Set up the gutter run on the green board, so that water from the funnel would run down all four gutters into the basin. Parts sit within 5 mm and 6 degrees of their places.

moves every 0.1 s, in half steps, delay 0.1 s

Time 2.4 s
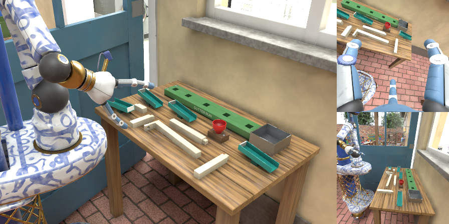C528 R475609474566557549552512415142t500418647i571541647m429541647e389533499

hold
R500494500
R500482500e500482500
R500466500e502464498
R500454500e500454500
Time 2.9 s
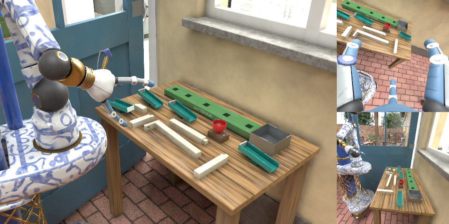C528 R475605474566557548552512415142t500418647i571541647m429541647e389530499

R500446500e494458504
R500448500e496458504
R500456500e500458500
R502460500e502458498
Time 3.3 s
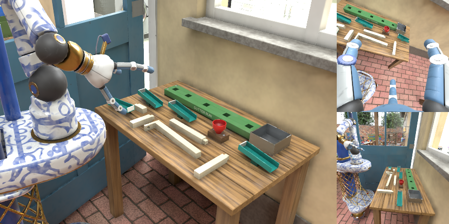C528 R475594474566557548552512415142t500418647i571541647m429541647e388521500

R500460500e500458500
R500460500e502458500
R500468500e506456496
R500484500e506468494
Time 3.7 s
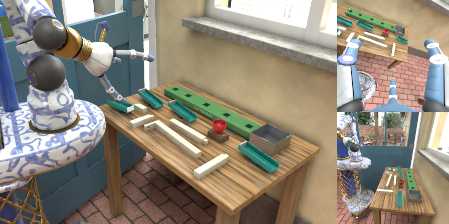C528 R475587474566557548552512415142t500418647i571541647m429541647e388512500

hold
hold
hold
hold
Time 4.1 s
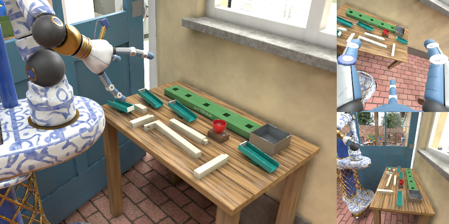C528 R475586474566557549552512415142t500418647i571541647m429541647e389510499

hold
B504500503
B512501510
B522502518
B532504526
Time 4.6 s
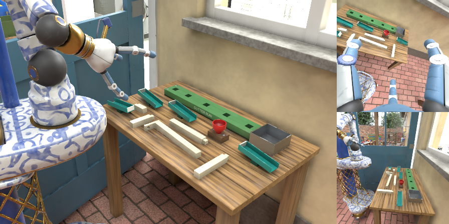C528 R479586478565557550554512417142t500418647i571541647m429541647e392510501

B539505532
B544505536
B546505538
B546505538
